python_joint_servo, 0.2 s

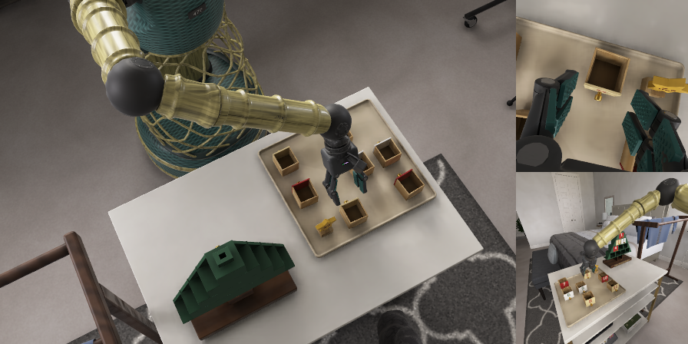R joints 118 15 48 96 -94 -54 95, 846 2 88, 43 -9 -90, -23 -97 -1, 66. Torso joints 535. Base. Camera 1206 -472 1491, -36 21 -91, 62 78 -6
arm.servo_j([2.051, 0.255, 0.838, 1.681, -1.634, -0.942, 1.651])
arm.gripper.move(0.066)
torso.move(0.535)
base.move(0.000, 0.000, 0.000)

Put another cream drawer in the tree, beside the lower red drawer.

arm.servo_j([2.036, 0.244, 0.825, 1.670, -1.644, -0.930, 1.668])
